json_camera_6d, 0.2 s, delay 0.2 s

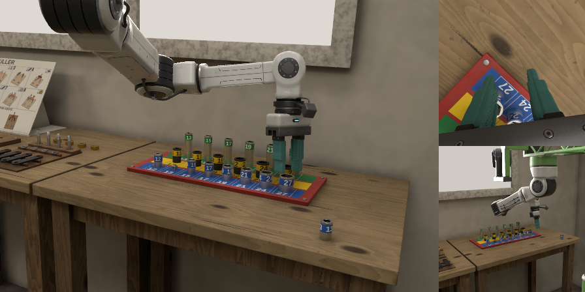R 160 48 996, 1 100 10, -86 6 -51, 39. Base. Camera 356, 4 -97 -24
{"arm": {"position": [0.160, 0.048, 0.996], "rotation": [0.512, 0.080, -0.855, -0.859, 0.058, -0.509], "gripper": 0.039}, "base": [0.000, 0.000, 0.000]}

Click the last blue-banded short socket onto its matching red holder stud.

{"arm": {"position": [0.198, 0.081, 0.909], "rotation": [0.348, -0.026, -0.937, -0.937, 0.024, -0.349], "gripper": 0.039}, "base": [0.000, 0.000, 0.000]}
